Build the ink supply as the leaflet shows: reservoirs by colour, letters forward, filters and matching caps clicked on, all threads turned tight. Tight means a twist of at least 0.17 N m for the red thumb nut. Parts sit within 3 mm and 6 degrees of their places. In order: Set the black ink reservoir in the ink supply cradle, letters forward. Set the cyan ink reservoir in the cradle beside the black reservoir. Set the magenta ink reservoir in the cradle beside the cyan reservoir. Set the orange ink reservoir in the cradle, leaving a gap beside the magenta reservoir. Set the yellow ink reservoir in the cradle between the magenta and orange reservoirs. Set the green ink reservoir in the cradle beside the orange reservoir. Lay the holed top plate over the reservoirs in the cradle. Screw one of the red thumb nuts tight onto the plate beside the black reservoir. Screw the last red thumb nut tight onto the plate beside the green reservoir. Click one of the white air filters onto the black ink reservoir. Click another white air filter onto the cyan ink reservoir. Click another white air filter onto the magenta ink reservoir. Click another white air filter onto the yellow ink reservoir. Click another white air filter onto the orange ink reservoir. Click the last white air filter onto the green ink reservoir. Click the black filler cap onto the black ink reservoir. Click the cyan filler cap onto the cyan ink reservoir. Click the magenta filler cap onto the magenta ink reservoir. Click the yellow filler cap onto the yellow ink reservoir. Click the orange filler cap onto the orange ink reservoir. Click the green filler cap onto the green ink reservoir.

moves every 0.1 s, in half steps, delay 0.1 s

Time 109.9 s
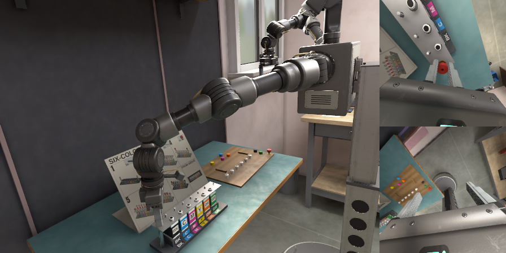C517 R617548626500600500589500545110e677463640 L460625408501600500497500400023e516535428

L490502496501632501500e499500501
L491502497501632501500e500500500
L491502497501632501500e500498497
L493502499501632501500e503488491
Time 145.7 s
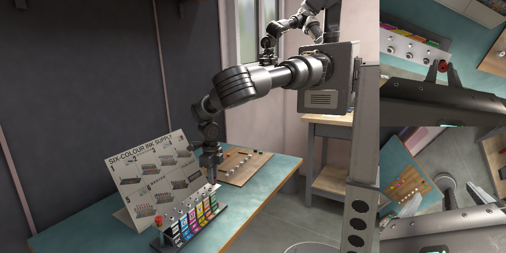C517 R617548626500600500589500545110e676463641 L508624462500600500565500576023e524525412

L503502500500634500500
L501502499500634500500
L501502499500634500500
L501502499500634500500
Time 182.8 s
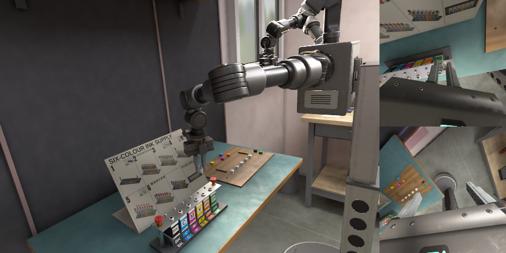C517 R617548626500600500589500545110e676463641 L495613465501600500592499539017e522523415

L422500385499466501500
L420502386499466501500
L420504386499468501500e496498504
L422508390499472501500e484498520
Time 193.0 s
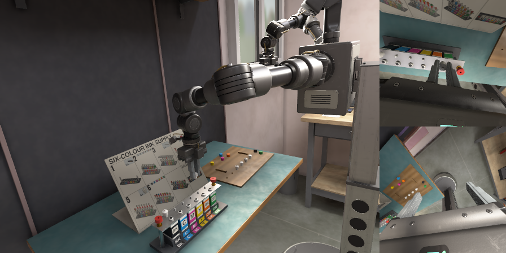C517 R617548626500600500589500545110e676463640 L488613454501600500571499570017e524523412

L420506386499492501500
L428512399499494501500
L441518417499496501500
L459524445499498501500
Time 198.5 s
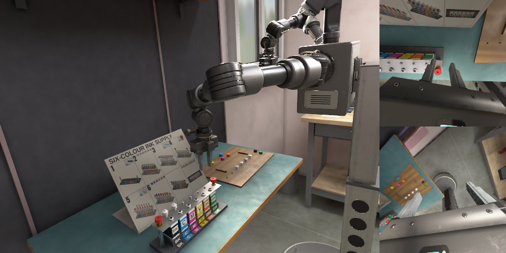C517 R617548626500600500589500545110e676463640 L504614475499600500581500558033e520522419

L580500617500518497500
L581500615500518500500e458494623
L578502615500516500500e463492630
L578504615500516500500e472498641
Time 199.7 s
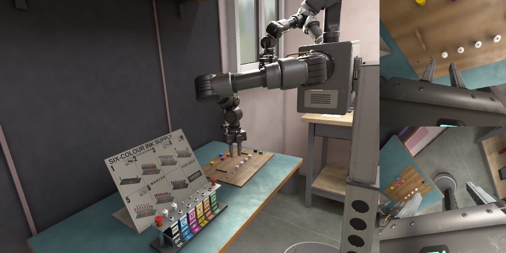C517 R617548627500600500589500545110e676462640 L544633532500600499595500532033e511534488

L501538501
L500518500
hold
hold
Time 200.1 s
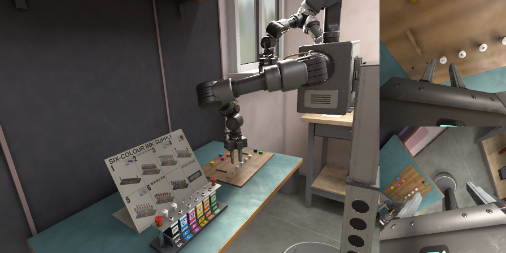C517 R617548626500600500589500545110e676462640 L544640533500600500595500531033e512542490

hold
L500518500
L503536500
L503546500e506530503
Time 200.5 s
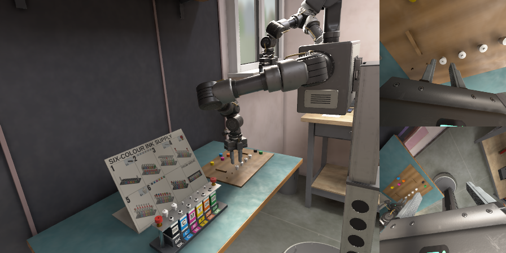C517 R617548626500600500589500545110e676462640 L544642533500600500595500531033e512542490

L501538499500500500496e504522501
L500524500e501510501
hold
hold
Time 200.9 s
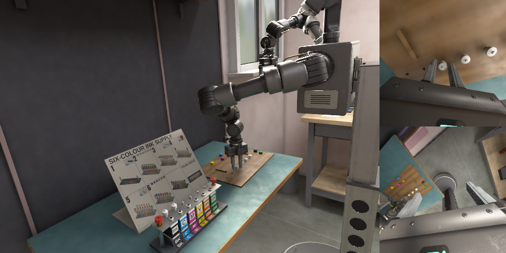C517 R617548626500600500589500545110e676463640 L544648533500600500595500531029e513547491

L501500499500500500479
hold
L500500500
hold
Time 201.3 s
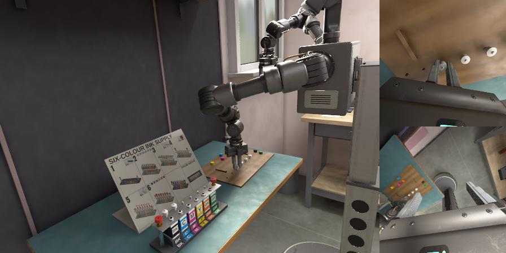C517 R617548626500600500589500545110e676463640 L545648533500600500595500531017e514547491

L500496500
L499476499
L499448499
L496414493500496500500
L490388482500492500500
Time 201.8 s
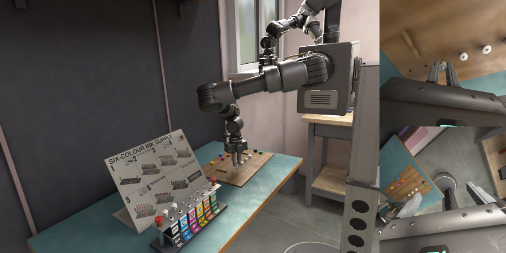C517 R617548626500600500589500545110e676463640 L544642533500600500595500531017e513544490

L473380458500488500500e477404445
L456388436499488499500e478410413
Re499500499 L439412413499486499500e482426382
L429438395499484499500e492450357
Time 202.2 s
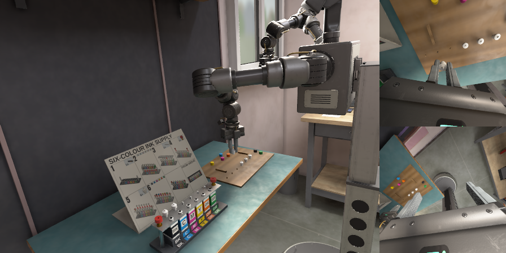C517 R617548627500600500589500545110e676462640 L538620524500600500593500538017e509528481

L423464383500482500500e504470347
L419480379500482500500e517488345
L419492379500482500500e528498353
L420500381499482501500e534500362
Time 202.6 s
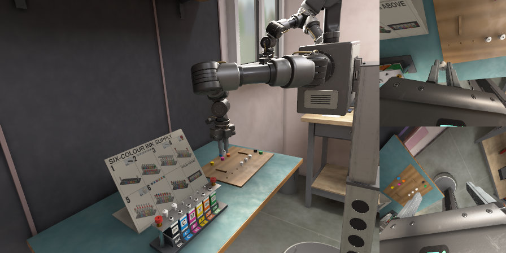C517 R617548626500600500589500545110e676462640 L525613505500600501588500547017e508521452

L420500381499480501500
L419500382499480501500
L420502381500482500500
L420500383500482500500
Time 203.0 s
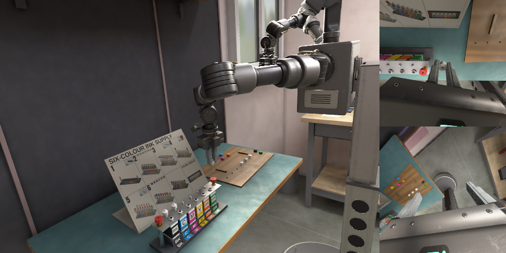C517 R617548626500600500589500545110e676462640 L507614479500600500580500559017e516521427

L419500382499482501500
L419500382499484501500
L419504382499486501500
L422508385499486501500
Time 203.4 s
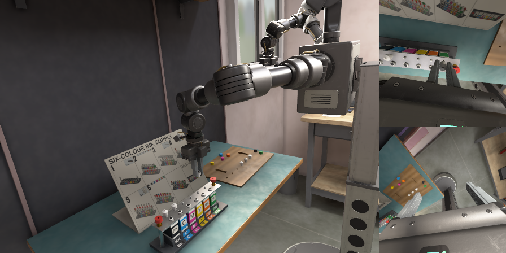C517 R617548626500600500589500545110e676462640 L492614457500600501573499568017e524523412

L429512397499488501500
L441516414499490501500
Re501500499 L459522442e493500507
L473526464499496501500
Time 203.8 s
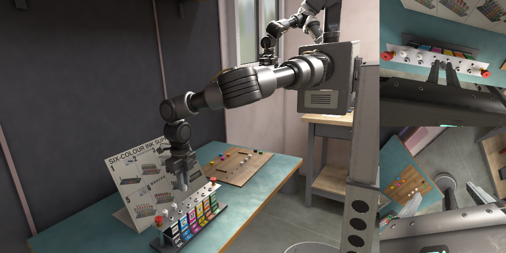C517 R617548626500600500589500545110e676462640 L479616437500600500568499573017e527525408

L487518488
hold
hold
hold
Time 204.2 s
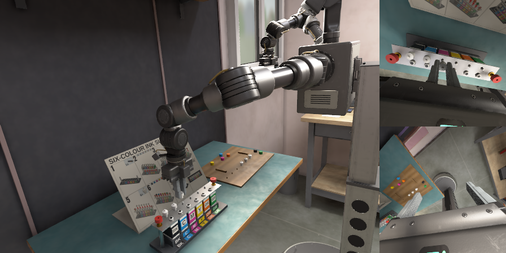C517 R617548626500600500589500545110e676462640 L476619434500600500567500574017e526525410

hold
L503504500
L504510498
L504518498
L501522499
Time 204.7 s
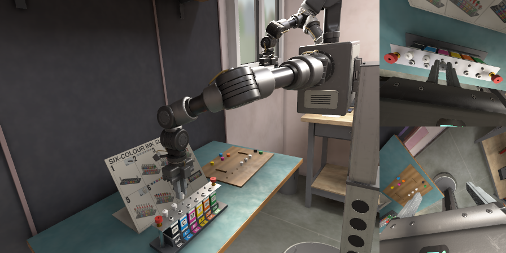C517 R617548626500600500589500545110e676462640 L477621434500600500567500574017e526525409

L501524499
L500524500
hold
L500506500
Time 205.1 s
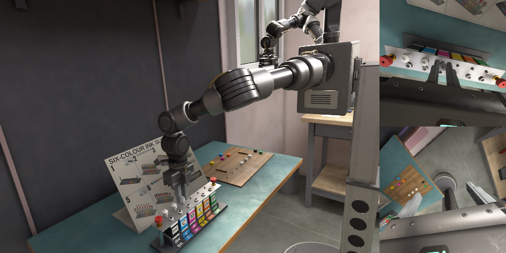C517 R617548626500600500589500545110e676462640 L477625434500600500567500574017e525526410

hold
hold
L501508499
L501518501
L501524501
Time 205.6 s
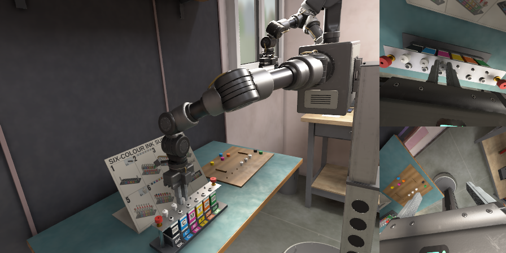C517 R617548626500600500589500545110e676462640 L477625434500600500567500574017e525527410

L501530499
hold
hold
L501520499
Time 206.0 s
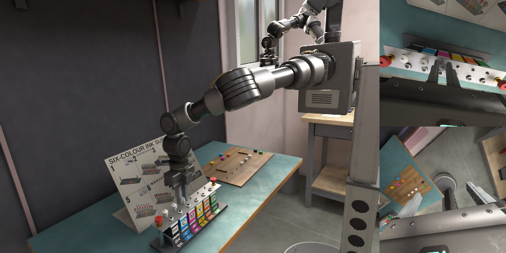C517 R618548627500600500589500545110e676462640 L477626434498600500567501574017e525527411

L501510499
L501504499
L500498500
L500496500
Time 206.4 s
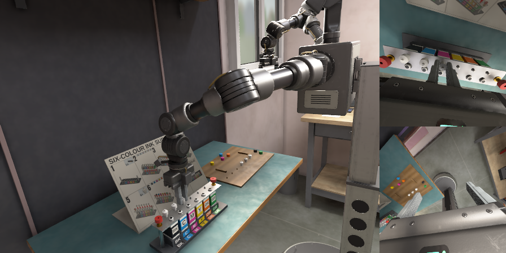C517 R617548626500600500589500545110e676463640 L477626434500600500567500574017e525527410

hold
hold
L501498501500500500511
hold
hold
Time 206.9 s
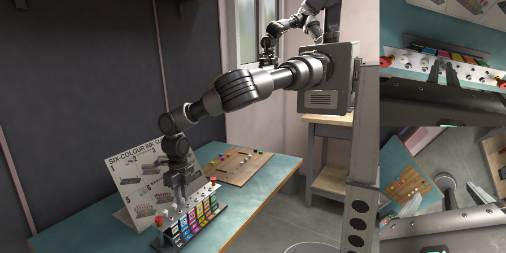C517 R617548626500600500589500545110e677462640 L477626434500600500567500574020e525527410

L500494500
L501480499
L501464501
L507458510
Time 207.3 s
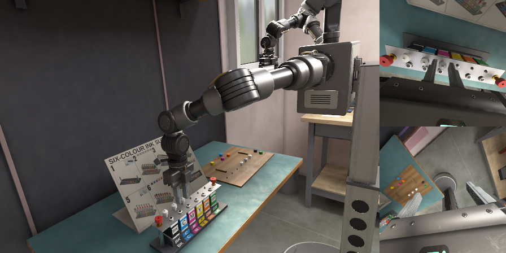C517 R617548626500600500589500545110e676462640 L477624434500600500567500574028e526526410

L515462522500502500500
L531470543500504500500
L543476565500506500503
L558482587499510499500
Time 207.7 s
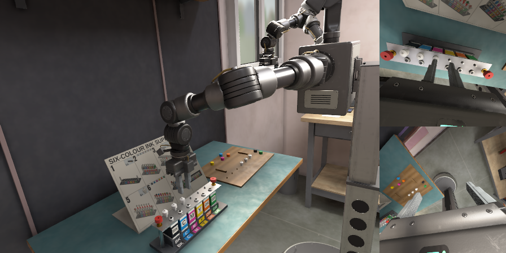C517 R617548626500600500589500545110e676462640 L481616440500600500568500573028e527525408

L570486604499512499505e486490520
L577494611500512500500e478488532
Re500506506 L580496617501514499500e469488545
L581498618501516499500e462488561
